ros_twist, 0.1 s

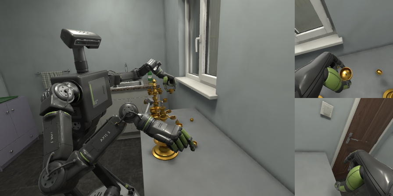R 553 -260 251, 43 16 -89, 86 -38 35, 41, tips 15 8 124, 15 85 125, 6 43 74, -10 40 66, -22 39 60. L 482 284 331, 18 -30 -94, -86 -50 0, 23, tips 14 -19 124, 14 -70 125, 7 -45 63, -10 -43 56, -22 -42 51. Base. Camera 555 -708 572, -23 93 -28, 97 22 -8

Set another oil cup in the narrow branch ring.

right_twist: {linear: {x: 0.000, y: 0.000, z: 0.000}, angular: {x: 0.00, y: 0.00, z: 0.00}}
right_gripper: {position: 0.041}
right_thumb: {thumb_x: 0.000, thumb_y: 0.000, thumb_z: 0.000}
right_index: {index_x: 0.000, index_y: 0.000, index_z: 0.000}
right_middle: {middle_x: 0.000, middle_y: 0.000, middle_z: 0.000}
right_ring: {ring_x: 0.000, ring_y: 0.000, ring_z: 0.000}
right_little: {little_x: 0.000, little_y: 0.000, little_z: 0.000}
left_twist: {linear: {x: -0.029, y: -0.133, z: -0.042}, angular: {x: 0.00, y: 0.00, z: 0.00}}
left_gripper: {position: 0.008}
left_thumb: {thumb_x: 0.000, thumb_y: 0.000, thumb_z: 0.000}
left_index: {index_x: 0.000, index_y: 0.000, index_z: 0.000}
left_middle: {middle_x: 0.000, middle_y: 0.000, middle_z: 0.000}
left_ring: {ring_x: 0.000, ring_y: 0.000, ring_z: 0.000}
left_little: {little_x: 0.000, little_y: 0.000, little_z: 0.000}
cmd_vel: {linear: {x: 0.000, y: 0.000}, angular: {z: 0.00}}
